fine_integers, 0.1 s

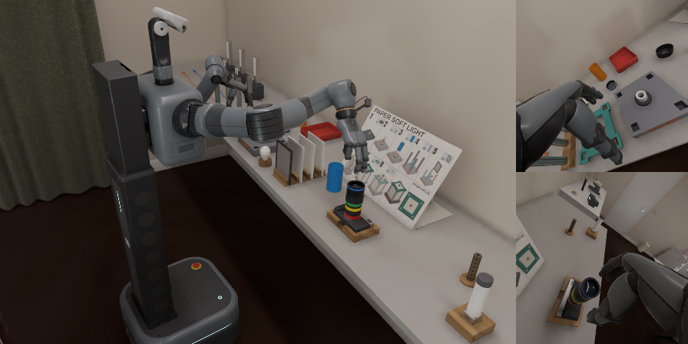R 450 -516 228, 0 1 -100, -36 -93 -1, 71, tips 15 3 124, 27 89 125, 6 92 125, -13 42 61. L 457 207 170, 0 0 -100, -100 0 0, 96, tips 17 13 122, 29 -106 123, 6 -107 125, -18 -107 121. Base. Camera -453 -1362 902, 47 72 -51, 84 -54 0
45042,-51615,22809,-30808,5669,26,7084,1506,339,12352,2743,8913,12460,560,9233,12483,-1339,4205,6080,45730,20652,16977,-22212,22211,6,9600,1686,1266,12195,2906,-10600,12348,560,-10693,12458,-1799,-10702,12100,0,0,0

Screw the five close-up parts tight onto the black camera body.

46870,-46546,24419,-31234,2410,47,7042,1648,303,12355,2749,9016,12452,560,9061,12485,-1339,4100,6530,45799,20681,16927,-22219,22215,8,9600,1686,1266,12195,2906,-10600,12348,560,-10693,12458,-1799,-10702,12099,2,0,4
